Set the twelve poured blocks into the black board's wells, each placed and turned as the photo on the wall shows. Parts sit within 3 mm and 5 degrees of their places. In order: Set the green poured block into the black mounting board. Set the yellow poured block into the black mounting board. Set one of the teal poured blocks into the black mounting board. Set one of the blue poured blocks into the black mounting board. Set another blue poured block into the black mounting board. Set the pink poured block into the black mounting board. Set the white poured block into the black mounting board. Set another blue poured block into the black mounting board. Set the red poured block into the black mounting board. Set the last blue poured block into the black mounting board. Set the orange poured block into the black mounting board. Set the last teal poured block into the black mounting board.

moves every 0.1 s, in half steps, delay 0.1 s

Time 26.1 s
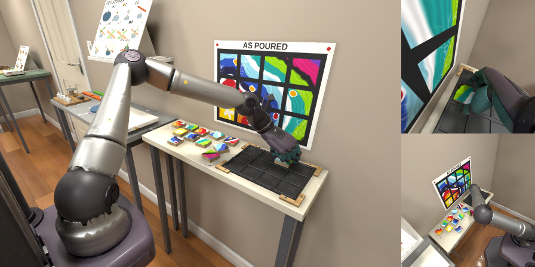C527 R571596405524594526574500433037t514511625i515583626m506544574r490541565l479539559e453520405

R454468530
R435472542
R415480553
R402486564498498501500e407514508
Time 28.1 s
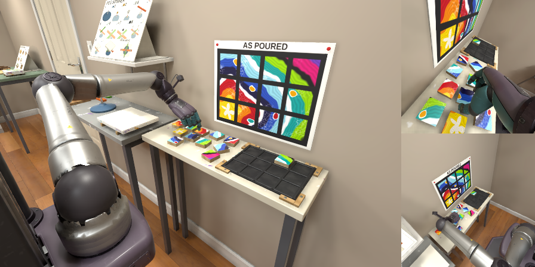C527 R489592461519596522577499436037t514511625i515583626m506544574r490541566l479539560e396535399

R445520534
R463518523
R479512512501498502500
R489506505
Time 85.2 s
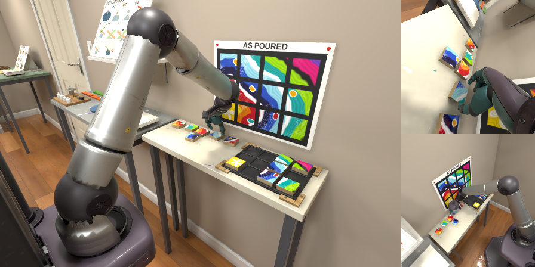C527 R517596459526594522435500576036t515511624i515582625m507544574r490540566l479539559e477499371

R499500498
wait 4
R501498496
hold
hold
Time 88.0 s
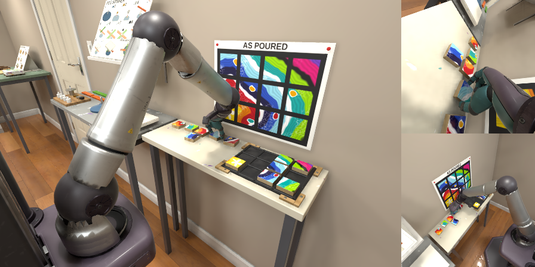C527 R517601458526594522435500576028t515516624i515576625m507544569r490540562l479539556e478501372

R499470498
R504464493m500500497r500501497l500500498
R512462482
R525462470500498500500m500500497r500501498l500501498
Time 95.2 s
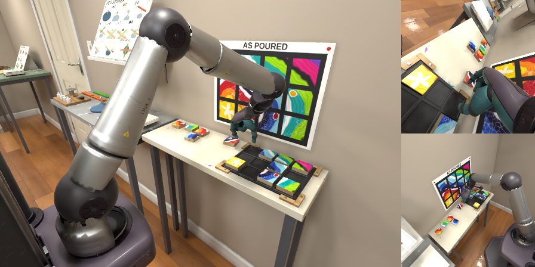C527 R536590430521597510423510564037t515511624i515583625m507544574r490540566l479539559e482499365

R392498564494496514500
R393498564494496514500
R391502562493496512500
R393504562493496512500
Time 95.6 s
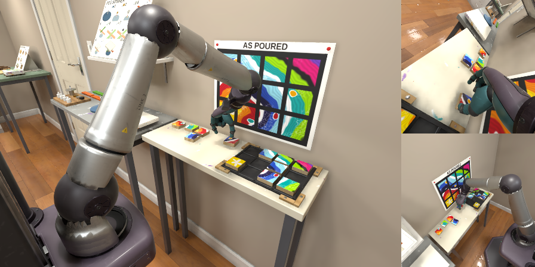C527 R518590441513599507421506561037t515511624i515583625m507544574r490540566l479539559e476499369

R397510561495498512500
R404514559495498512500
R416520549495496512500e488514537
R431522541493496512500
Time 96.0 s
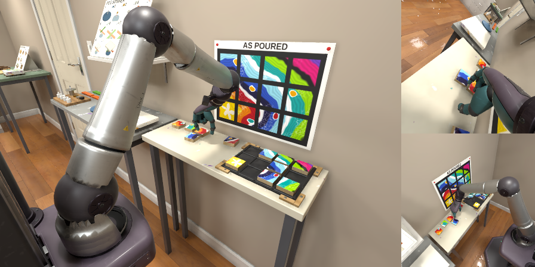C527 R500592451506600503420503560037t515511624i515583625m507544574r490540566l479539559e473500374

R450522529495496510500
R466518520496498507500
R480512510
hold
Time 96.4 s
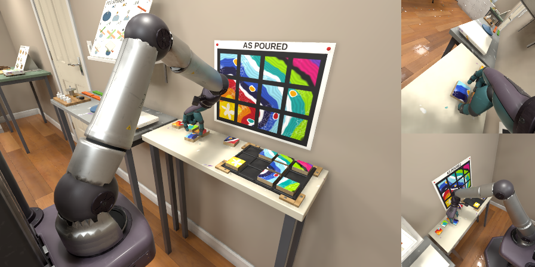C527 R491596456501600500419501558037t515511624i515583625m507544574r490540566l479539559e473502379

R494502500
hold
R499502498
hold
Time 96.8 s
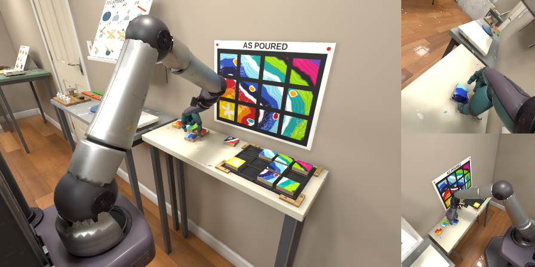C527 R490597457500600500419500558037t515511624i515583625m507544574r490540566l479539559e473502379

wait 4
R501498496
hold
hold
R501508496501500502500
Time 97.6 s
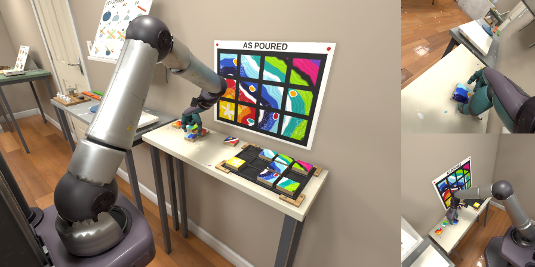C527 R490597457500600500419500558037t515511624i515583625m507544574r490540566l479539559e473502379

R503520495
R503526495
R501522498
R499512498
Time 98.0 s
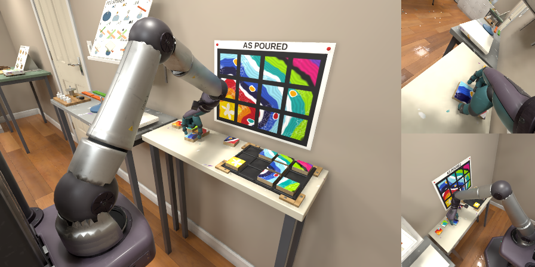C527 R491600457500600500419500558037t515511624i515583625m507544574r490540566l479539559e474504380

hold
hold
hold
Rt500505500i500495500
hold
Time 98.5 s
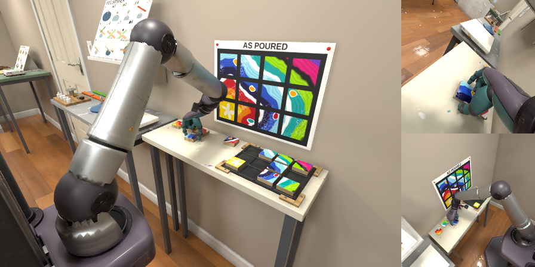C527 R490601457500600500419500558037t515511624i515583625m507544574r490540566l479539559e475504380

Ri500495500
Rt500504500i500495500
Rt500499500i500499500
Rt500504499i501495499
Rt500510499i501490499m500500497r500500497l500500498
Rt501514498i502488498
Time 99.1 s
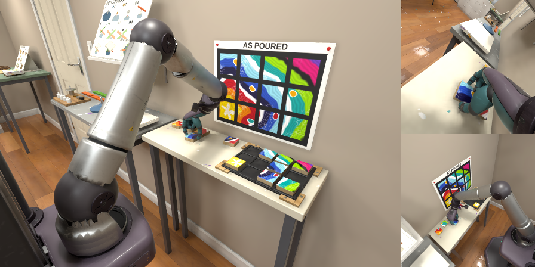C527 R490601457500600500419500558031t515514624i515577625m507544574r490540566l479539559e475504380

Ri501488498m500500497r500500497l501500497
R499492498t501514498i501486498m500500497r500500497
R499484498m500500497l501501497
R499474498m500500497r500500497
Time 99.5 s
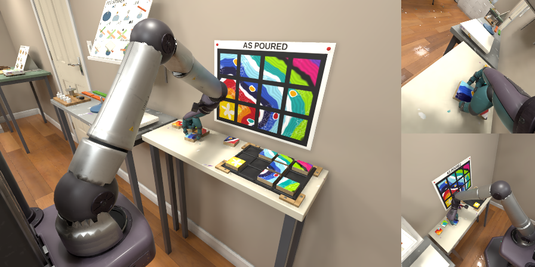C527 R490601457500600500419500558029t515516624i515576625m507544569r490540562l479539556e474504380

R501466496500502500500
R510462491500510500500m500500497r500501497l500500498
R521462486500520500500
R538464479500536500500m500500497r500501498l500500498
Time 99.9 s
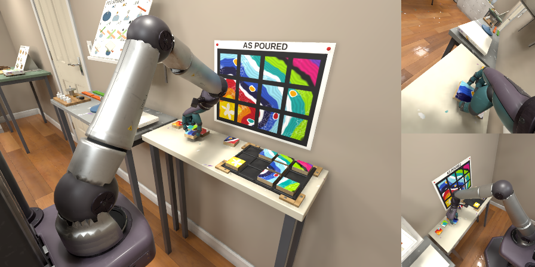C527 R491596456500600500420500560029t515516624i515576625m507544566r490540559l479540554e473502378

R550468471500548500500
R566474462502558499500
R577482455500564500500m500501499r500501499l500501499
R584490453500568500500
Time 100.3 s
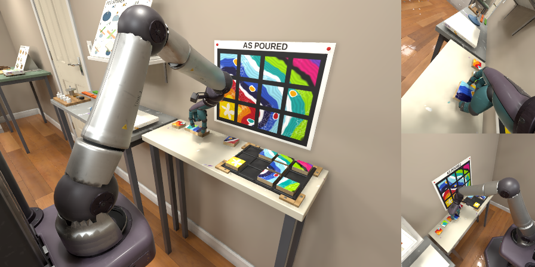C527 R499591452500600500437500578029t515516624i515576625m507544564r490541557l479540552e471498372

R588494452500570500500e482482474
R590498449499570498500r499501499l500501500
R590498449499570498500
R590498449499570498500
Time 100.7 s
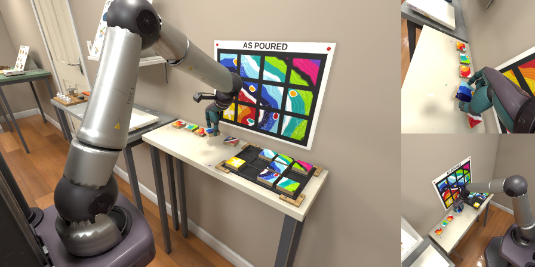C527 R513590445499600500473500596029t515516624i515576625m507545563r490542556l478541551e469494367

R590498449502570499500
R591500449502570499500
R590502451499568498500
R586508452499568498500
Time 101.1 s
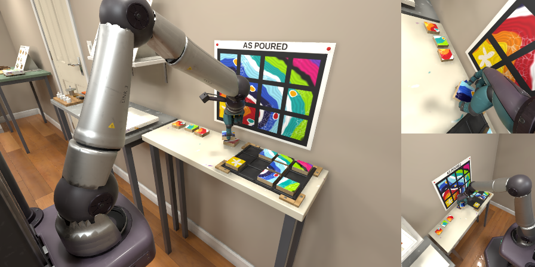C527 R531590435500600501520500598029t515516624i515576625m507545563r490542556l478542551e467493364

R581512456499564498500
R569516459500558500500
R557516467500548500500
R543514475499538498500
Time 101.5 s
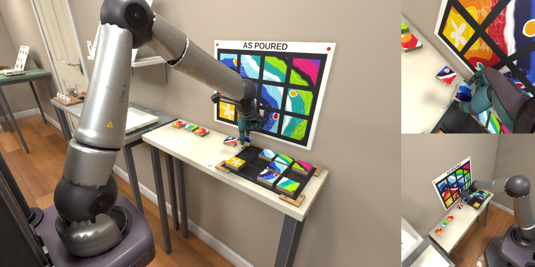C527 R544592428499600500554500584029t515516624i515576625m507545563r490542556l478542551e467494367

R530512483499526498500
R518508489499516498500
hold
R501504498
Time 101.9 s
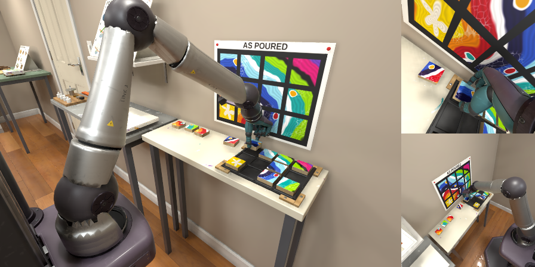C527 R550594425500600500566500575029t515516624i515576625m507545563r490542556l478542551e467495370

hold
R499502498
hold
R499500498
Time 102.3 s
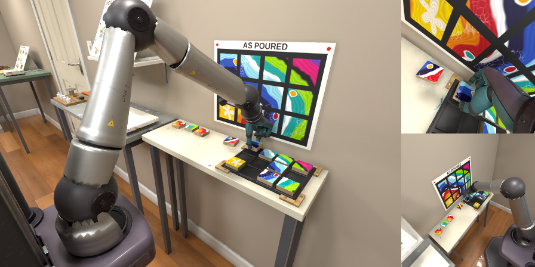C527 R550595425500600500567500575029t515516624i515576625m507545563r490542556l478542551e467495370

hold
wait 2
R499508498501502502500
R499516498
R499520498e507508510
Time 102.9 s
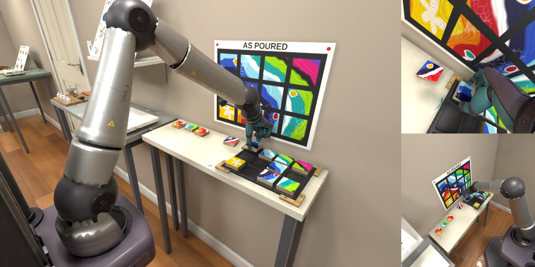C527 R550596425500600500567500574029t515516624i515576625m507545563r490542556l478542551e467495370

R499518498
R499512498
R498508499
hold
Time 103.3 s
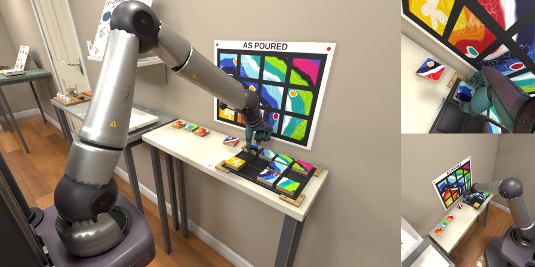C527 R550599426499600500567500574029t515516624i515576625m507545563r490542556l478542551e469496372

R499502498
hold
hold
hold
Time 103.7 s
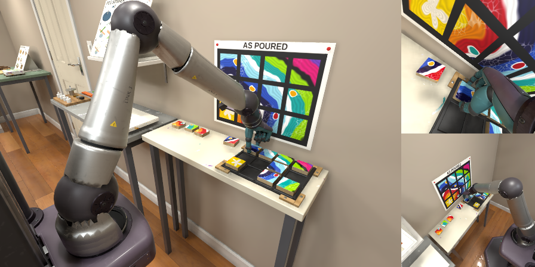C527 R550600426499600500567500574029t515516624i515576625m507545563r490542556l478542551e469497372

R499498498t502511499i501490499
Rt500504500i500497500
Rt500499500i500501500
Rt500497500i500503500
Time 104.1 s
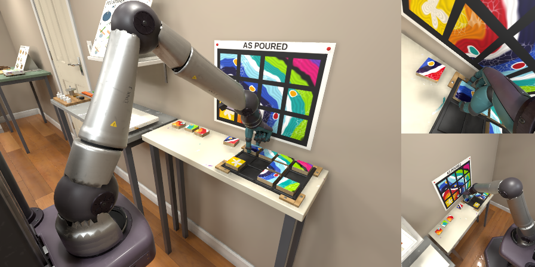C527 R550600426499600500567500574031t515515624i515577626m507545563r490542556l478542551e469497372

Rt500495500i500504500
Rt500495500i501505500m500499505r500500503l501498502
Rt500498500m500499506r500499504l500499503
Ri500502500m500500506r500498507l501498506
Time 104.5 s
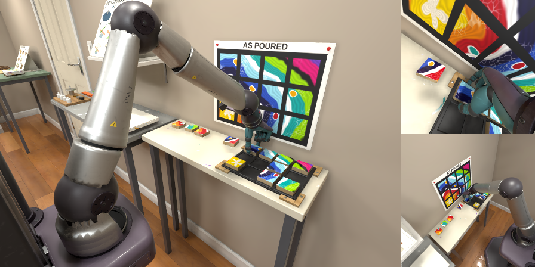C527 R550599426499600500567500574038t515510624i515582626m507544567r490542559l478540553e469497372

R499498498m500500506r500500504
R499492498m500499505r500500503l500500503
R499486498r500500502l500500502
R499478498i500499500r500500502
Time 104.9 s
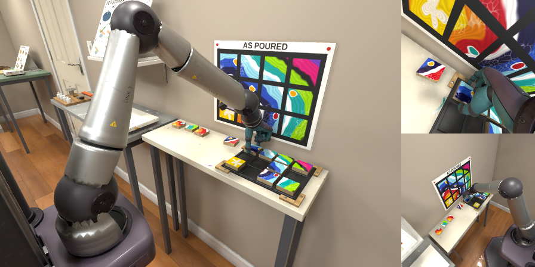C527 R550599426499600500567500574037t515511624i515583626m507543573r490541564l478540558e469496372

R498472499r500500502
R487468506l501500501
R475468513m500500501r500499501
R456470529502502499500
